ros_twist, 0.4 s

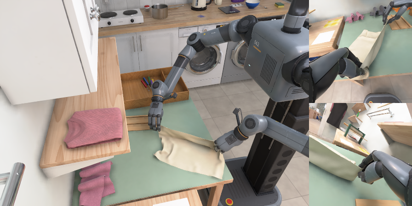R 573 -50 878, 6 44 -90, 42 80 42, 0, tips 16 47 120, 24 55 124, 6 54 123, -13 51 121. L 310 116 872, -4 -40 -91, -94 -31 18, 0, tips 17 -42 124, 24 -53 126, 6 -46 123, -14 -43 56. Base. Camera 681 720 1699, -9 -76 -64, -99 16 -5

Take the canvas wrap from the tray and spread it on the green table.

right_twist: {linear: {x: 0.008, y: -0.016, z: -0.020}, angular: {x: -0.01, y: -0.08, z: 0.10}}
right_gripper: {position: 0.000}
right_thumb: {thumb_x: 0.000, thumb_y: 0.000, thumb_z: 0.000}
right_index: {index_x: 0.000, index_y: 0.000, index_z: 0.000}
right_middle: {middle_x: 0.000, middle_y: 0.000, middle_z: 0.000}
right_ring: {ring_x: 0.000, ring_y: 0.000, ring_z: 0.000}
left_twist: {linear: {x: -0.041, y: -0.105, z: -0.025}, angular: {x: 0.07, y: 0.03, z: 0.14}}
left_gripper: {position: 0.000}
left_thumb: {thumb_x: 0.000, thumb_y: 0.000, thumb_z: 0.000}
left_index: {index_x: 0.000, index_y: 0.000, index_z: 0.000}
left_middle: {middle_x: 0.000, middle_y: 0.000, middle_z: 0.000}
left_ring: {ring_x: 0.000, ring_y: 0.000, ring_z: 0.000}
cmd_vel: {linear: {x: 0.000, y: 0.000}, angular: {z: 0.000}}
